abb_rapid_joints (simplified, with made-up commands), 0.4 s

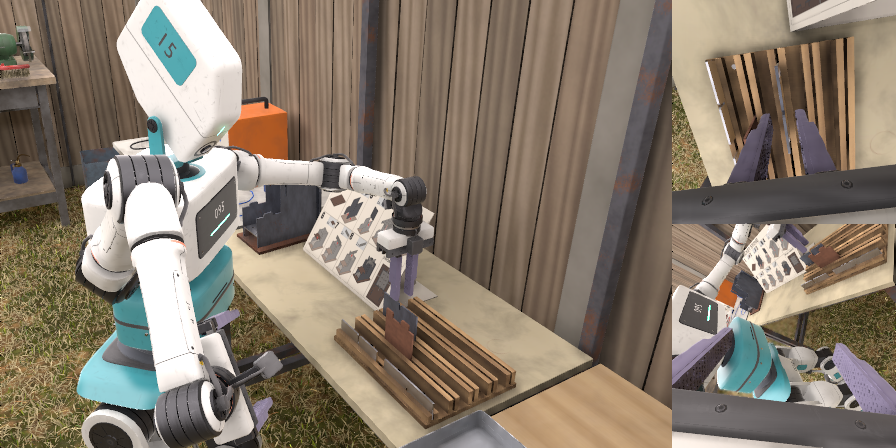R joints 148 25 134 88 37 113 90, 328 -359 348, -9 90 -42, 45 -33 -83, 128. L joints 73 42 -67 94 -102 102 2, 497 233 135, 0 0 -100, 72 70 0, 30. Torso joints 363. Base. Camera 613 -1091 951, -19 88 -44, 98 22 2
T_ROB_R: MoveAbsJ [147.7,25.1,134.4,87.9,37.3,112.9,89.6], v10, fine, tool0;
T_ROB_R: g_MoveTo 128.0;
T_ROB_L: MoveAbsJ [73.4,42.5,-67.0,93.5,-101.7,102.0,1.6], v10, fine, tool0;
T_ROB_L: g_MoveTo 29.6;
Set_torso [363.3];
Set_base [0.0,0.0,0.0];

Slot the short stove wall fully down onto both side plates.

T_ROB_L: MoveAbsJ [67.9,42.5,-69.6,92.7,-106.0,95.6,0.8], v150, fine, tool0;
T_ROB_L: g_MoveTo 0.0;
